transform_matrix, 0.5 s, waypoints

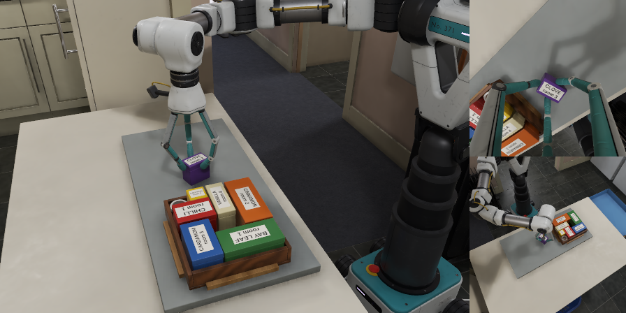R 607 -219 71, 0 0 -100, -98 -19 0, 39, tips 0 -24 199, 24 13 199, -23 13 199. Base. Camera 920 570 645, -40 -73 -55, -88 48 -1
matrix: 0.188 -0.982 -0.003 0.607 -0.982 -0.188 0.001 -0.219 -0.002 0.003 -1.000 0.071; gripper: 0.039; thumb: 0.000 -0.024 0.199; index: 0.024 0.013 0.199; middle: -0.023 0.013 0.199
base: 0.000 0.000 0.000

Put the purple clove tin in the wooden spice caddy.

matrix: 0.188 -0.982 -0.003 0.608 -0.982 -0.188 0.002 -0.218 -0.002 0.003 -1.000 0.093; gripper: 0.024; thumb: 0.000 -0.020 0.198; index: 0.016 0.011 0.197; middle: -0.015 0.011 0.197
